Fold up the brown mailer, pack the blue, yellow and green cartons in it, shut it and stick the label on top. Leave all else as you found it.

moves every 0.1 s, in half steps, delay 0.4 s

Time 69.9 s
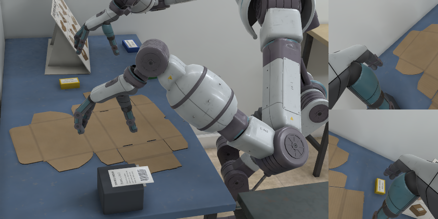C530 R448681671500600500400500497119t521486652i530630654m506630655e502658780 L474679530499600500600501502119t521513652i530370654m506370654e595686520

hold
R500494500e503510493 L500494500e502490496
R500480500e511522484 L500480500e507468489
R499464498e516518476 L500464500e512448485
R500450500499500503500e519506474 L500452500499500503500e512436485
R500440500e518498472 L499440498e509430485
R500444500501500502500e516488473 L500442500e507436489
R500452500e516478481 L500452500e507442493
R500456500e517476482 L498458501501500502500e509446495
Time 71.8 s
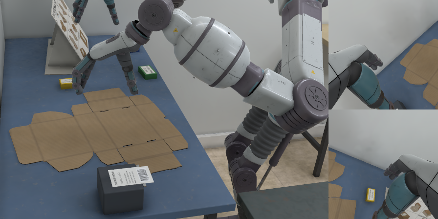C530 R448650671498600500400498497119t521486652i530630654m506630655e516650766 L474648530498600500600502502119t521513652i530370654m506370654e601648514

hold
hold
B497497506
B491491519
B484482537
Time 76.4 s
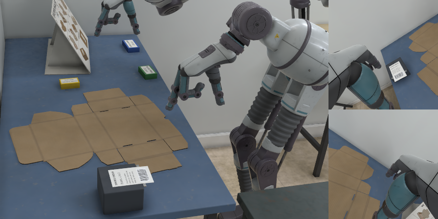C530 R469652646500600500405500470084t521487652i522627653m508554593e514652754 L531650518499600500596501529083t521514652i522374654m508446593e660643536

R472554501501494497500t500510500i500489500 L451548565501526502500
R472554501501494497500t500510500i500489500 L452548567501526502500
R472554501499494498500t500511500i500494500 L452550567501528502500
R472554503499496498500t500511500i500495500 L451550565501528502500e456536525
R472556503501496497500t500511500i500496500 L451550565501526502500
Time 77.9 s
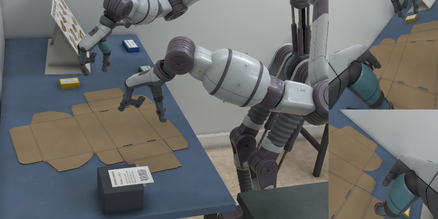C530 R448692647507600504410508458031t521522653i522593654m508555593e519659757 L494687567498600501592503461083t521514652i522374654m508446593e627663550

R482554502499496498500 L456556562501526502500
R488552500499496498500 L459560556501528502500
R494548499502496499500 L472568538501526502500
R497540499502496499500 L487572520501524502500
R500530500 L497562507501518502500
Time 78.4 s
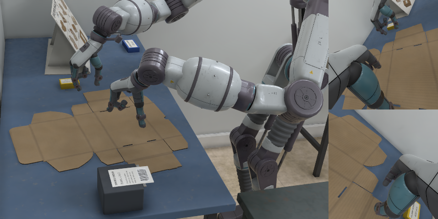C530 R441708648511599506412512453031t521522653i522593654m508555593e520660754 L481701585497600503579504439083t521514652i522374654m508446593e611667559

R500522500500498500500 L500544500501512502500
R501516502 L500524500498506501500
Ri500502501
hold
hold
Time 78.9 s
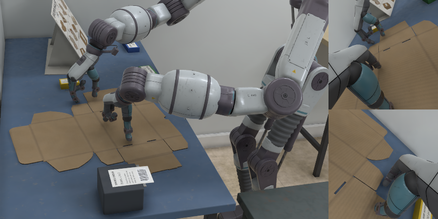C530 R439719648512599507414514451031t521522653i522592654m508555593e521662752 L474719594497600504563505423083t521514652i522374654m508446593e601670567

hold
R502514499e512516488 L500512496t500498500i500495498
Re526534474 Lt500498501i500494498
Ri499503501e535542465 Li500494498
Re539540460 Li500494498
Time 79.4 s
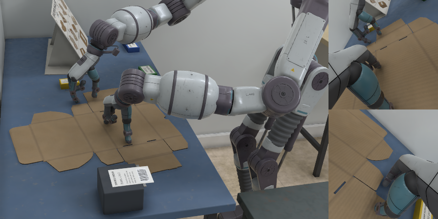C530 R439719648510599506414512450031t521522653i522592654m508555593e522662752 L474720595498600502561503421084t521515651i522374654m508446593e599670568

Re538538455 Lt500497501i500498499
Re539536452 Li500501501
R500514500e535530455 Li500502501
Re522518470
Ri499504500
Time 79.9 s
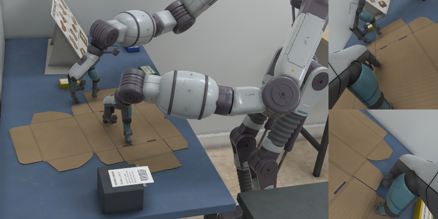C530 R439719648510599506414512450031t521522653i522592655m508555593e529670746 L474720595498600502561503421087t521515652i522369652m508446593e599670568

hold
hold
hold
Le508514516
Le505526535
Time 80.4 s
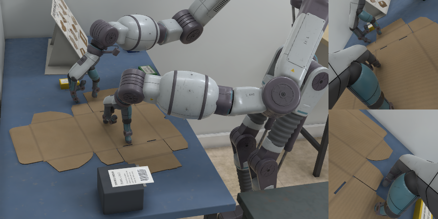C530 R439719648510599506414512450031t521522653i522592655m508555593e536677738 L474720595498600502561503421085t522514652i522370653m508446593e599670568

Le504534545
Le502536548
Ri499505500 Lt499497500e500530542
hold
Ri499505501
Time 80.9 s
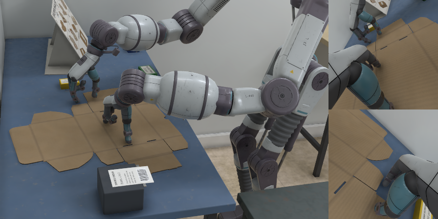C530 R439719648510599506414512450031t521522653i522592654m508555593e536676738 L474720594498600502561503421085t522514652i522370653m508446593e599672571

hold
Lt499496501
Lt499496501
Lt499494501
R501514497 L499514498
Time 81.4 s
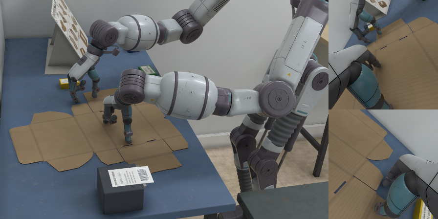C530 R439719648510599506414512450031t521522653i522593654m508555593e536676738 L474720594498600502561503421086t522514651i522370653m508446593e598677578

R504512491 L499524498
R506508482 L500534500
R505508481e495496491 L500534500507502503500
R502508485i500503500e489494502
R501504490i500502500e490494504
R499498491
R499492491i500501500 Lt498494501
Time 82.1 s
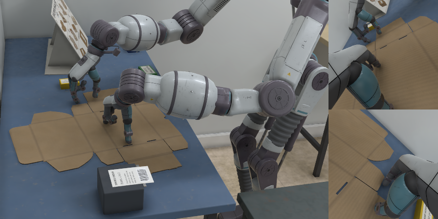C530 R440719647511599506414512450032t521522653i521595655m508555593e536676737 L474721594498600500561501421085t522514651i522370653m508446593e598676578

R498486489498498497500i500499500
R498480489492498495500 Li501501501
R500474488484498493500i500498499 Lt497494501
R502470487475498487500
R504468483469498484500
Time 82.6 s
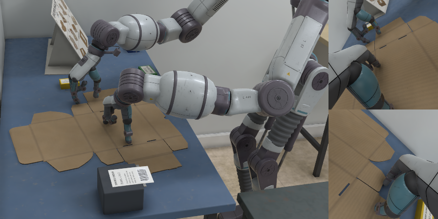C530 R441718646511599507414514451033t521522653i521596655m508555593e534675738 L474721594499600500561501420085t522514651i521370653m508446593e598676578

R507470477466498483500i500498500
R511474472466496483500i500498500 Lt496494501
R512478467469498484500i500498500e503504505 L501534497
R514486461473496486500e501502502
R514494458482488494500i500497501 Li500499500
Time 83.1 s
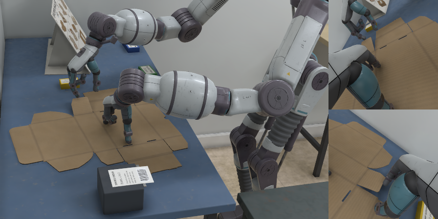C530 R441710645519598491415512449032t521522653i521595654m508555593e534675739 L474721594498600501561501421085t522514651i522371653m508446593e598676578

R515500456490478504500
R516506453494474509500
R516520453495474510500e490490495
R513534457495474510500e482486504
R507542463493474511500e486490497 Lt496494501
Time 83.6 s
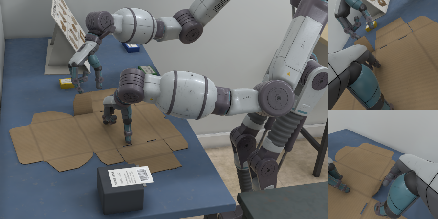C530 R446704636529590468418507443031t521522653i522593654m508555593e536677739 L474721595499600501561501421085t522514651i521371653m508446593e598676578

R507548465495474510500i500501499
R506548468495476510500 Li501500500
R501548476495476510500 Lt495493501
R499550484494476509500
R498532489496486505500i500501500
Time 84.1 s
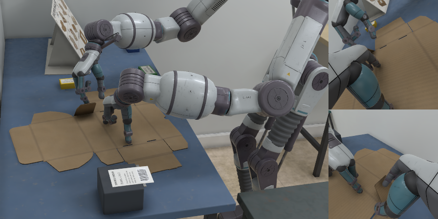C530 R450709625528592471435496424030t521522653i522592655m508555593e533674737 L474721594499600500561501421086t522514651i521370653m508446593e598676578

R497514495501496502500
R498494504509508499500
R493470511516518499500t500504500i500497500m500499499 Li500501500
R485450526522522501500t501508499i501493499m500499496 Li501501500
R483448541523522502500t500499500i500501500m500499500
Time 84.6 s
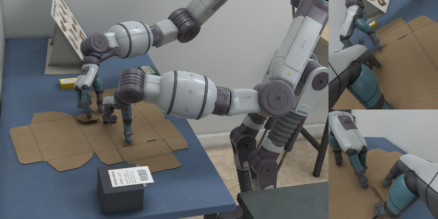C530 R451718619525593472452487413032t522522653i522592654m508555593e532673732 L474721594499600500561501421086t522514651i522370652m508446593e598676578

R498458562520520502500t499497501i499503501m500500502 Li501503501
R515470578515516502500t499496501 Li500506502
R518486590515516502500 Li500508503
R513498598514516500500 Lt494493501i500509503
R506508602514516500500 Li501510503
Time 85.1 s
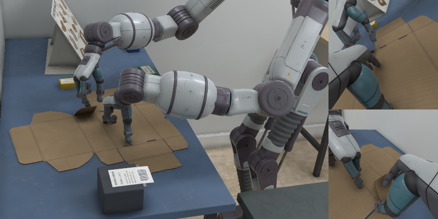C530 R449709626521596482440498420024t522527653i522589654m508554591e530672738 L474721594499600500561501421086t522514651i522369652m508446593e598676578

R502516602515516502500 Li501510503
R501522600515518502500 Lt494493501i501510503
R502528598515518502500 Li501511503
R499546583515518502500 Lt494492501i501511503
R496560561515518502500
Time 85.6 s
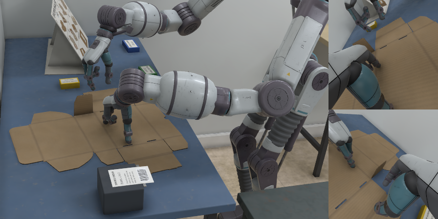C530 R453704651516598493428506431030t521523654i521593655m508554593e535674758 L474721595498600501561502421086t522515651i522372653m508446593e598676578

R493562535513514502500 Li501511503
R494550513510508501500 L501534494507502503500i501511503
R496532500 Li501512503
hold
R499512498502500499500i500501500 L502534496
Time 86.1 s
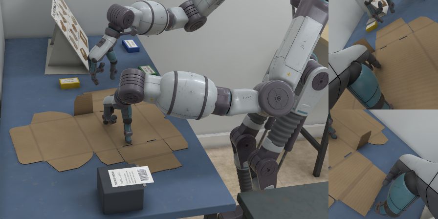C530 R454713676512599503417512446030t521523654i521593655m508554593e543676773 L474721595498600501561502421085t521516651i522373654m508446593e598677578

hold
hold
hold
hold
hold
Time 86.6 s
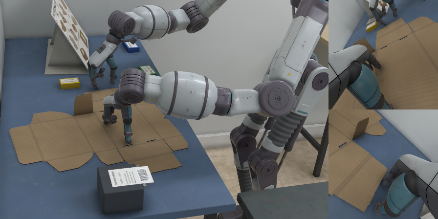C530 R453719678511599506414513450030t521523654i522592655m508554593e544677773 L474721595498600501561502421084t521515651i522375654m508446593e598677578

hold
hold
Ri499501500
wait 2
R501510490 L501534497i502510502
R505508481
R508508474i499502500 L498534501
R507506477 Li502511503
R504502483 L498534501i501511503
R502498485i500501500 Lt495492501i501511503
R502492485i500501500 Li501511502
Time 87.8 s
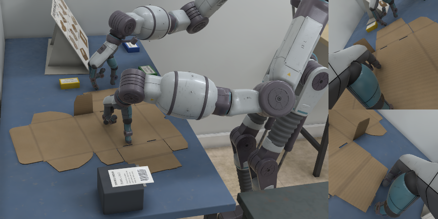C530 R454719677511599506414513450030t521523654i522593655m508554593e545677772 L474721595498600502561503421084t521515651i522375654m508446593e598677578

R504488483
R504484483491496494500 Li501509502
R504480483482496490500 Lt496491501
R503476482474496488500i500500501
R503474479467496485500
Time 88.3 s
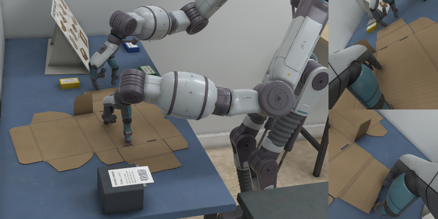C530 R455718676511599508414513451031t521523654i521594655m508554593e544677771 L473720595497600502561504421084t521517650i522378655m508446593e598677578

R509474473465496482500i500501500 Lt496491501i501507501
R512478467465494482500 Lt498492501
R513482464466496483500 L503536498
R515490460467496485500 L504536495
R517500459471488495500 Li502509502
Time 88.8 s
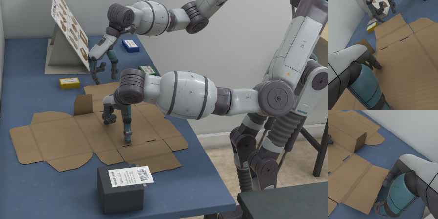C530 R455710675518598491414511450030t521523654i521592655m508554593e545677773 L473720595497600502561503421084t520516650i522379655m508446593e598677578

R516510462477478505500 L503536493
R512518467485476514500 Li502510502
R512518474493476519500 Li502511503
R538516493501474516500 Lt498493501i501512503
R566508516505472511500 Li501511502
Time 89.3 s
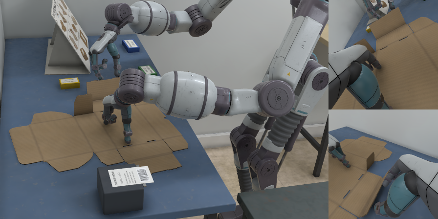C530 R460704666529589464418504444030t521523654i522593654m508554593e550681772 L473720595498600502561503421084t520516650i522377654m508446593e598677578

R587502526508470509500
R594502527509468511500 L505536497
R593502520511466510500 Lt498493501
R587502512510466508500 Li500512503
R578502485510466508500i500499501
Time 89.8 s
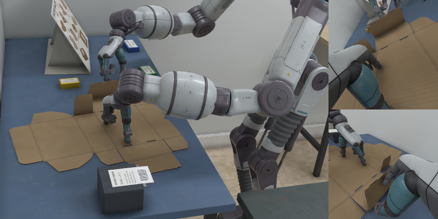C530 R469707663524591467434491426031t521523654i521594655m508554593e554681776 L473720595498600502561503421083t521515650i523377655m508446593e598676578

R568504458510466508500i500499500 Li501511502
R557504429511466510500 Lt499493501i501510502
R550504413511466510500 L504536495
R547504405511466510500 Li501510502
R547504405511466510500
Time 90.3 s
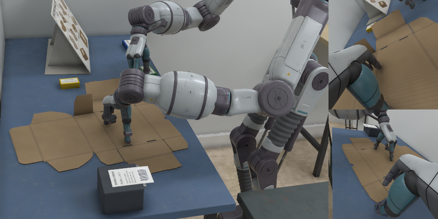C530 R494706668521596482460492409031t521523654i521594655m508554593e559679789 L473720595498600502561503421083t520515650i522378655m508446593e598676578

R549504404509466511500 Lt499494501
R547504405509468511500
R546510411509468511500
R540520421509468511500
R533538435509468511500
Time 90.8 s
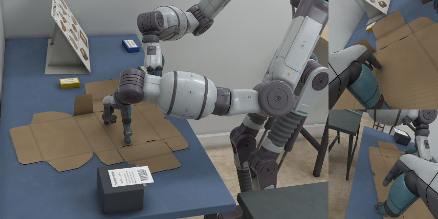C530 R509707647514599498491499400030t521523654i522593655m508554593e549680772 L473720595498600502561503421083t521515650i522377655m508446593e598676578

R523550453509470511500 Lt500494501
R512552474507476507500
R504546488505482504500
R498530497 Li500511502
R496510498500498500500
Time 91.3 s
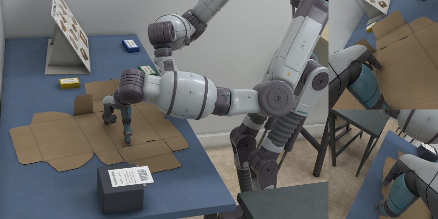C530 R521711626501600509522509403030t521523654i522593655m508554593e541680750 L473720595498600502561503421083t521515650i522377655m508446593e598676578

hold
hold
hold
Ri499502501
hold
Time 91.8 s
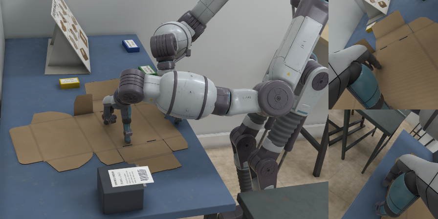C530 R523719622495599513535513407030t521523654i522592654m508554593e540679745 L473720595498600502560503420083t521515650i522377655m508446593e598676578

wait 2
Li501511502
R493508497i499503500
R488508491 L505538497
R480508487 L508540497t501494501
R475508487i499504500 L511540498
R477506489 L512540500i502511502
R480502494501502502500i498506500 L512540500i503511503
R482496494 Lt505495501i504511503
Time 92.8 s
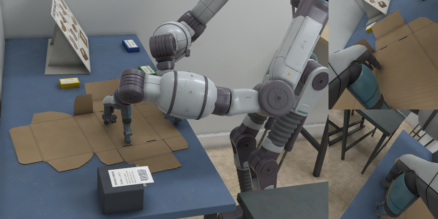C530 R522719621495599512535513407030t521523654i522591655m508554593e540679744 L474720595498600501560503420083t520515650i521377654m508446593e598676578

R481490493
R480486491499504503500i496506500 Lt507496501i504510502
R479482492496504509500i495507500
R479476492490506518500 Lt508496501
R476472491486506527500i494508500
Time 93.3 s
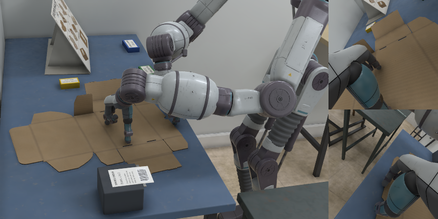C530 R521719620496599513536514408029t521523654i524591655m508554593e538678742 L474720595497600501561503421081t518513650i521378655m508446593e599677578

R476472491483506534500i494507499 L508542502t510496502i503510503
R480474491483504534500i497500500 Lt511496501i503508502
R484478493483502534500i500495500e519512526 Lt511496502
R478478488485502533500 Li502506501
R472482485487502529500i500496500 Lt511496501i502506501
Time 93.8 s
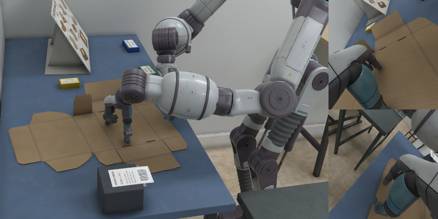C530 R517712619481598506534513407033t521523654i521598655m508554593e537677745 L474720595497600501560503420080t518513650i522380655m508446593e599677578

R463488483490500522500i500498500 L507542500t512496501
R458494481492500514500 L506542499t513496501
R451500478 L503542498t514496501
R448508476 L502542499
R449522475
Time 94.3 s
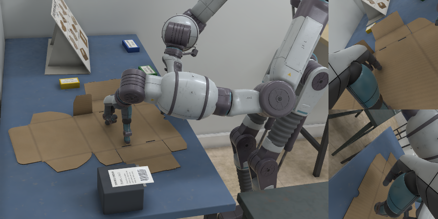C530 R511706616454589494529509405031t521523654i521594655m508554593e540679750 L474720595496600502560503420080t518513650i522380655m508446593e599677578

R456536478 Lt511496501i499506501
R463538483
R471532487 Lt510496501i498506501
R480526491
R486522492 Li498506501
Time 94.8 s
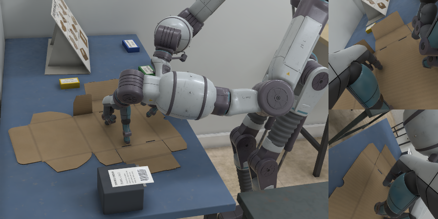C530 R498708610451587492529508405031t521523654i521594655m508554593e537677746 L473720594497600502559503419080t523514651i525380655m508446593e597676578

R487520494 Li498507501
R489518493
R492512495 Li497506501
hold
R496506498500500500500 Li497505500
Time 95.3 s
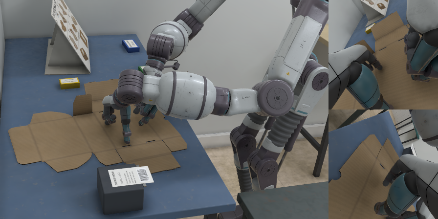C530 R493714608451587492529508405031t521523654i521594655m508554593e536677743 L473720594497600502558504419080t522514651i524381656m508446593e597676578

Li498504500
Lt511496501
hold
Li498504501
Lt510496501
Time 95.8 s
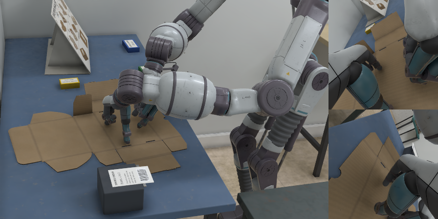C530 R492716607450586492529508405031t521523654i521594655m508554593e537677743 L473720594497600502558504419080t522514651i522381655m508446593e597676578

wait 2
Li498503500
Lt509496501i497502500
hold
Li498501500
hold
Li499500500
Lt509496501
Li499499499
hold
Li499498499
Li499501500
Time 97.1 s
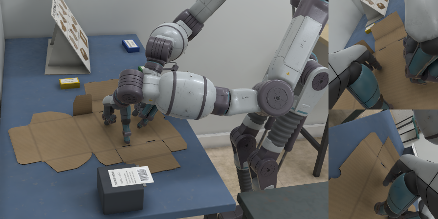C530 R492716607450586492529508405031t521523654i521594655m508554593e537677743 L473720594497600502558503419080t522513651i521380655m508446593e597676578

Lt508496501i499502501
hold
Li499501500
Li500499499
Lt507496501
hold
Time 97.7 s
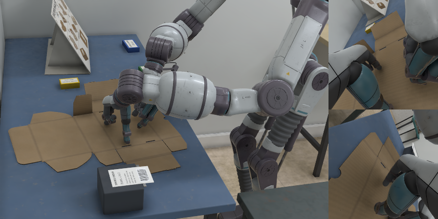C530 R492716607450586492529508405031t521523654i521594655m508554593e537677743 L473720594497600502559503419080t522513651i521380655m508446593e597676578

Lt506496501i499503501
Li500504502
Lt506496501
Lt505496501i500501500
Li500499499
Lt504495500i499496498
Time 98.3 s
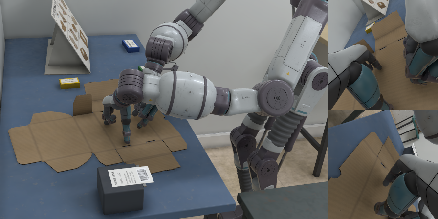C530 R492716607450586492529508405031t521523654i521594655m508554593e537677743 L473720594497600502559503419080t522513651i522379655m508446593e597676578

Li499494498
Lt505496500i500492497
Lt507496501i500491497
Lt505496501i500490496
Li500488496
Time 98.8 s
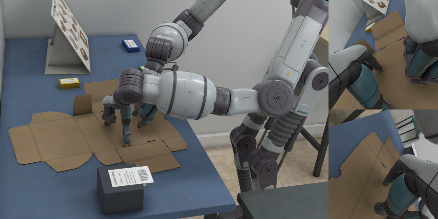C530 R492716607450586492529508405031t521523654i521594655m508554593e537677743 L473720594497600501559503420079t521513651i522381656m508446593e597676578

Li500487495
Li500488495
Li500490496
Li500490496
Li500491496
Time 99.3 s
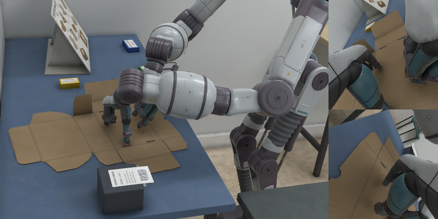C530 R492716607450586492529508405031t521523654i521594655m508554593e537677743 L473720594498600501560502420082t521513651i522375654m508446593e597676578

hold
hold
Li500494498
hold
R496506498
R495508496 Li501500500
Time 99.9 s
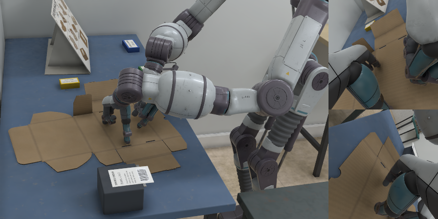C530 R492716607450586492529508405031t521523654i521594655m508554593e537677743 L473721594499600500560500420085t521513651i521369652m508446593e597676578

R495508496 Li500502501
Li500503501
Li500504501
Li500505502
Li501506502
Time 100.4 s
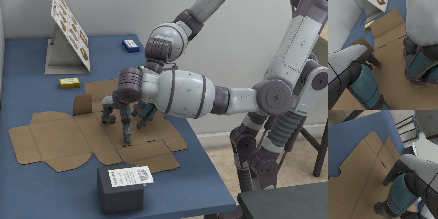C530 R492716607450586492529508405031t521523654i521594655m508554593e537677743 L473721594499600499560500420088t521514650i522364650m508446593e597676578

hold
Li501507502
Li501507502
Li501508503
Li501511504
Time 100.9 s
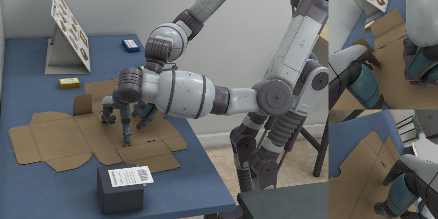C530 R492717607450586492529508405031t521523654i521594655m508554593e537677743 L473721594499600499560500420088t521514650i521366651m508446593e597676578

Li501513504
Li501514504
Li501514504
Li501514504
Li501515504
Li501515504
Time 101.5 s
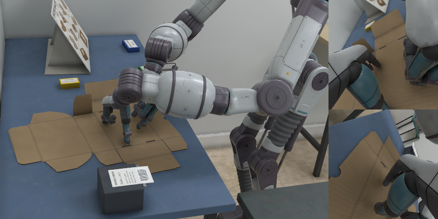C530 R492717607450586492529508405031t521523654i521594655m508554593e537677743 L473721594499600500560501420086t521515650i522370652m508446593e597676578

Li501515503
hold
hold
Li501513503
hold
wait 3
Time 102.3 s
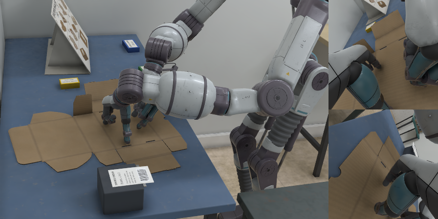C530 R492717607450586492529508405031t521523654i521594655m508554593e537677743 L473720595498600501560502420084t521515650i522375654m508446593e597676578

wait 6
Li502512503
hold
hold
R509492504505500492500 L508544497
R527480509508500483500 L508548497
R548482520511500477500 L508550497
R567496529514500470500
R577502533515500467500
R579502533515500467500
R571512531516500469500 Li501512502
R558526525516500469500
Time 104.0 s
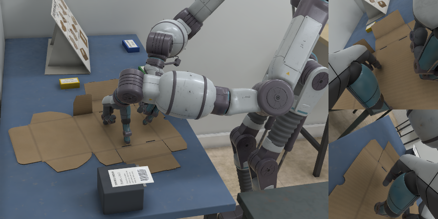C530 R499713610459591496530509405031t521523654i521594655m508554593e535676743 L473720594497600501560502420084t522515650i522376654m508446593e597676578

R534536514514500473500
R511540503509500480500
R498530497505502490500 Li501513503
hold
R496514500503500498500
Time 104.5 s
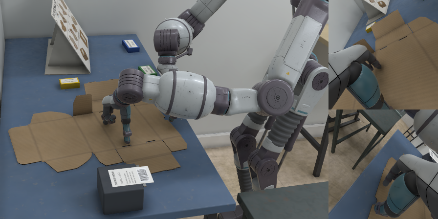C530 R520715620486599508533513406031t521523654i521594655m508554593e538678745 L473720594498600501560502420084t521515650i522375654m508446593e597676578

Li501512503
Ri500501500
hold
hold
Ri500502500
